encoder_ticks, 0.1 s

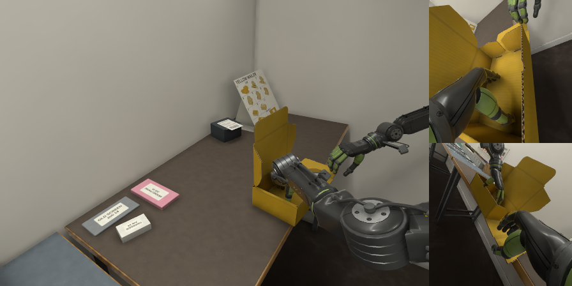R joints -34 70 0 122 69 -11 -15, 369 -276 835, 32 23 -92, 76 52 39, 40, tips 15 20 125, 21 74 125, 4 77 125, -12 74 121, -28 76 109. L joints 68 12 -86 65 91 -46 -34, 525 -69 815, 1 -3 -100, -21 98 -3, 96, tips 16 9 122, 21 -105 125, 4 -107 125, -12 -107 121, -28 -104 102. Torso joints 424. Base. Camera 422 644 1396, 41 -79 -46, -90 -44 -4
1664,2843,2043,3435,2836,1921,1882,40,15,20,125,21,74,125,4,77,125,-12,74,121,-28,76,109,2818,2181,1069,2784,3082,1525,1665,96,16,9,122,21,-105,125,4,-107,125,-12,-107,121,-28,-104,102,424,0,0,2048

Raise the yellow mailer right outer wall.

1741,2978,1859,3419,2873,2094,1891,35,15,22,125,21,71,125,4,72,125,-12,72,121,-28,74,109,2816,2173,1060,2768,3080,1513,1666,85,16,7,123,21,-106,124,5,-99,126,-12,-107,121,-28,-103,103,424,0,0,2048
